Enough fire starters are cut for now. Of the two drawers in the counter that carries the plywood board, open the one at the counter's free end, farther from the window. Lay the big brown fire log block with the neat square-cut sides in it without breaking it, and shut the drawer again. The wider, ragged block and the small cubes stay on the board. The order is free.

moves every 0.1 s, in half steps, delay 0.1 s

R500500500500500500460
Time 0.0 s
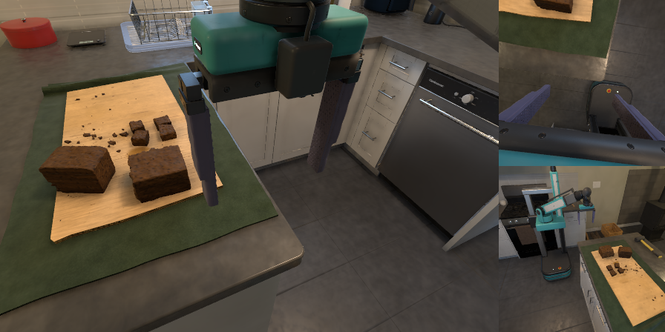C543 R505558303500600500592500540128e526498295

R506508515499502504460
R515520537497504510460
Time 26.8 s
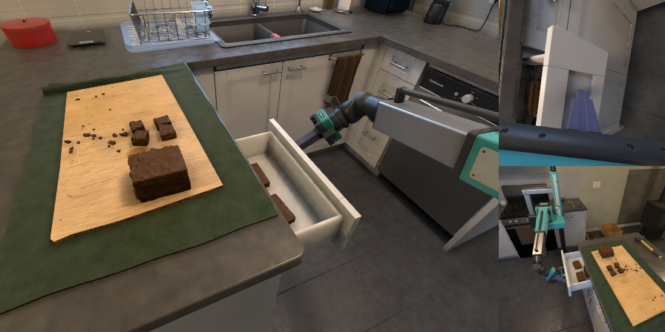C543 R529642414424564490560576526000e589592398

R388500451
R386500451
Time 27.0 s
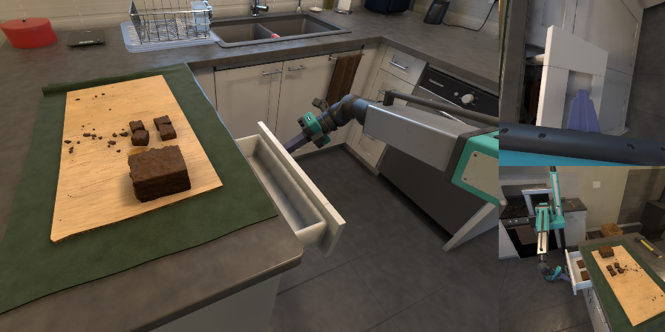C543 R518642410424564490560576526000e580592394

R388500451
R390500453
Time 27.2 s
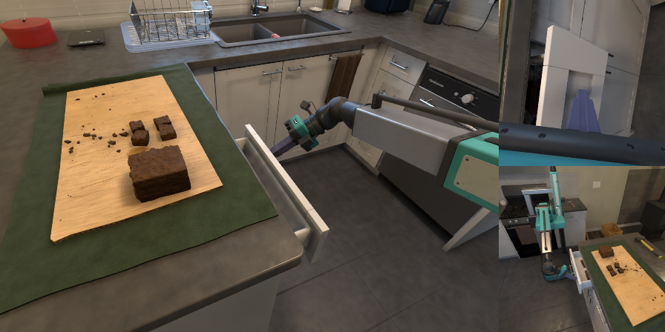C543 R508642405424564490560576526000e571592390

R394500454
R405500460
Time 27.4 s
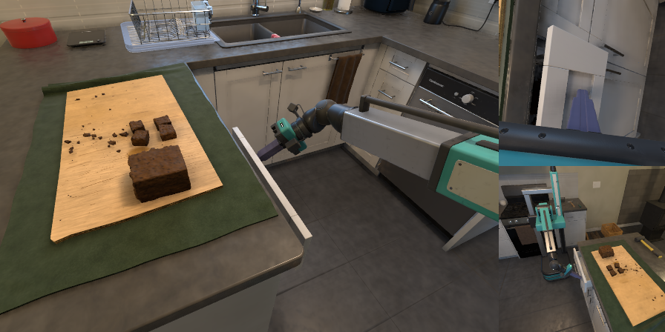C543 R498642401424564490560576526000e562592387

R420500466
R439500475
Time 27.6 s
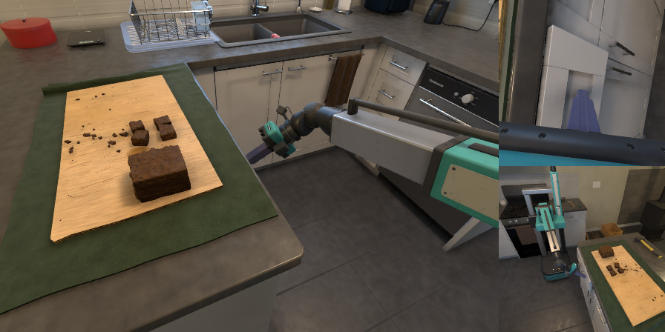C543 R490642398424564489560576526000e556592384

R452500481
R460500484
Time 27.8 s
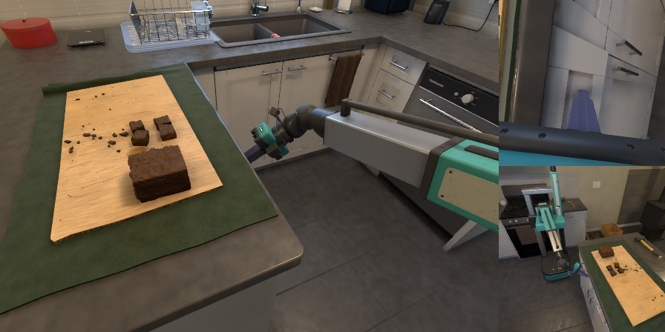C543 R486642396424564489560576526000e552592383

R466500485
R475500490
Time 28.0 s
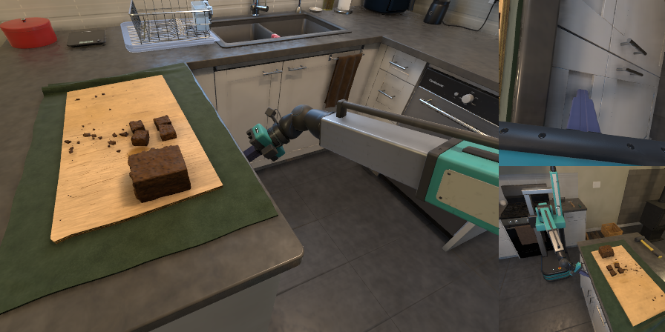C543 R485642395424564489560576526000e551592382

hold
hold
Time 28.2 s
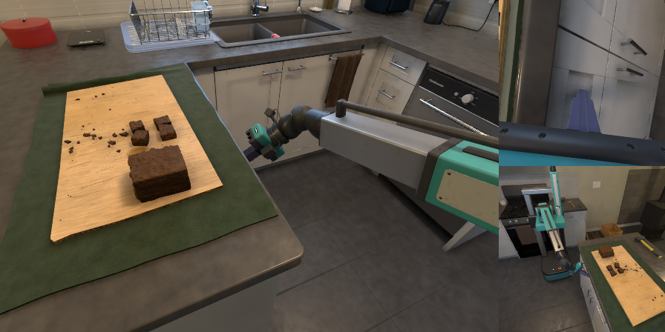C543 R485642395424564489560576526000e550592382

R502492500
R527484512
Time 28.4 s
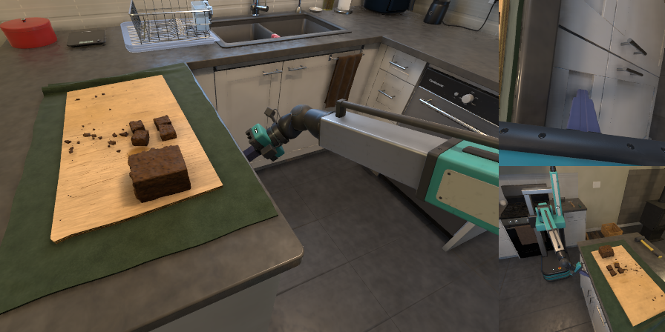C543 R485642395424564489560576526000e551591382

R561474527
R583470538500500502540
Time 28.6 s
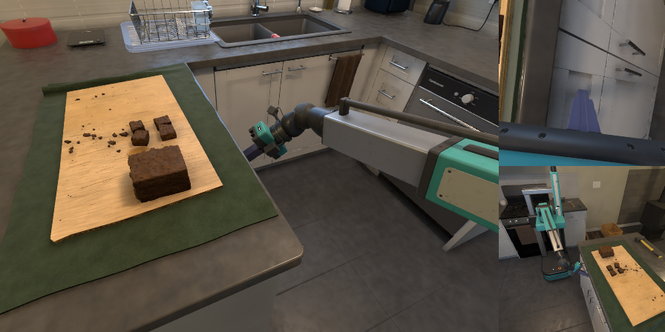C543 R490639398423563489559577525000e556590384

R589470539500500500540
R584470535500500500540
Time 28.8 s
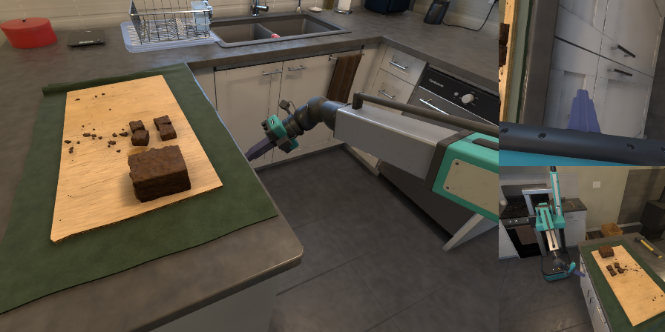C543 R500636402423563489559577526000e565587388

R569474528500500500540
R549480521500500500540
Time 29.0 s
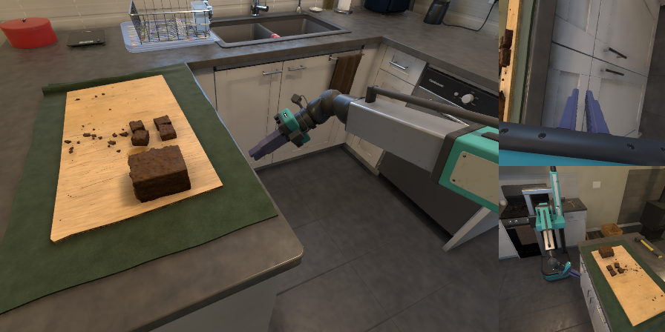C543 R508633405423563489559577526036e571584390

R527490512500500500540
R509496505500500500540
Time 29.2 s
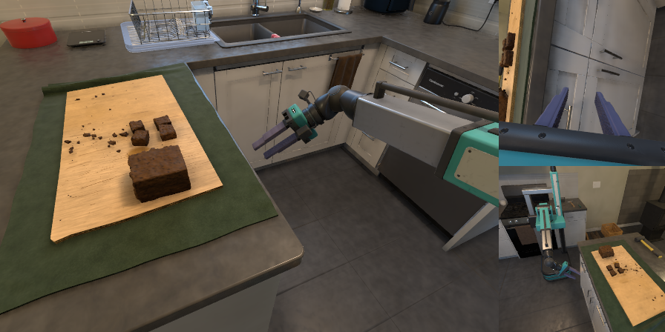C543 R511632406423563489559577526076e574583391

R500500500500500500540
R498500500500500500533
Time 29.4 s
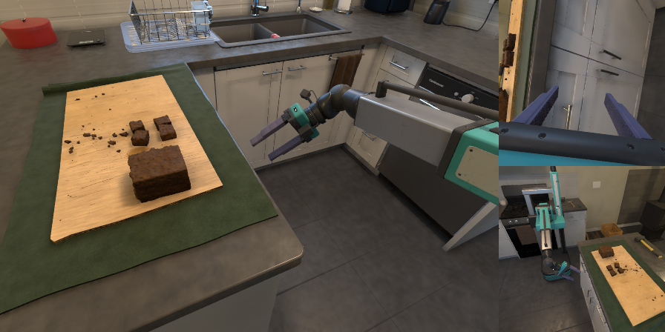C543 R511632407423563489559577526115e575583391

hold
hold
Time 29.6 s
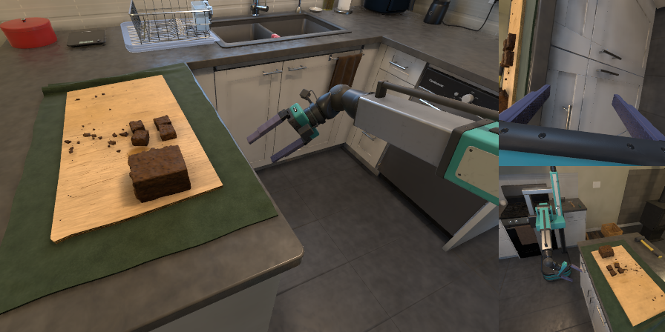C543 R511632407423563489559577526128e574583391

hold
hold
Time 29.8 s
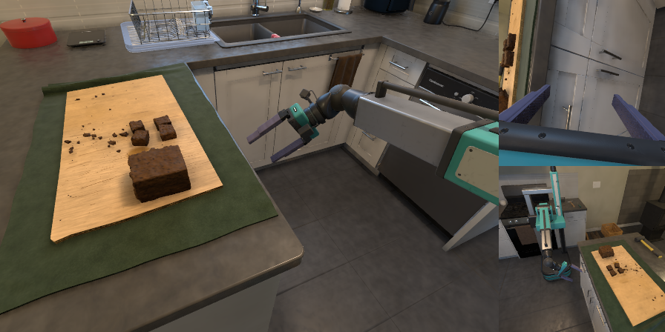C543 R511632407423563489559577526128e574583391

hold
hold
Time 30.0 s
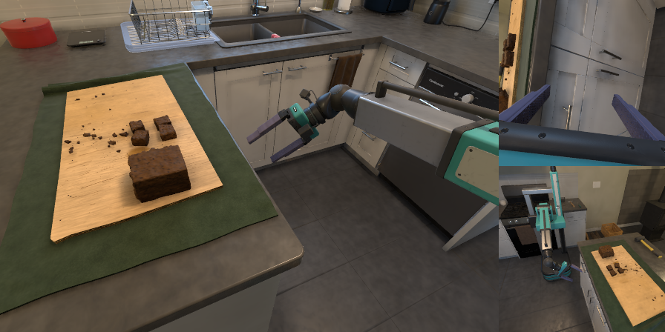C543 R511632407423563489559577526128e574583391

hold
hold
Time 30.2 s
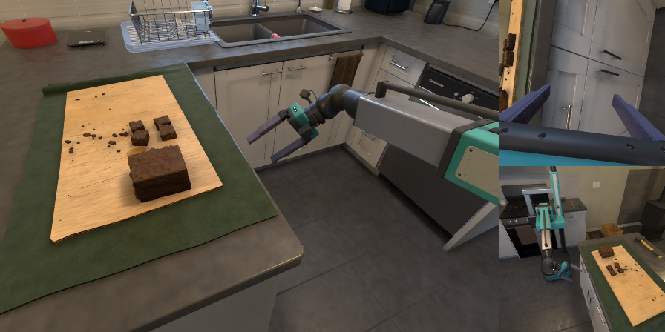C543 R511632407423563489559577526128e574583391

done
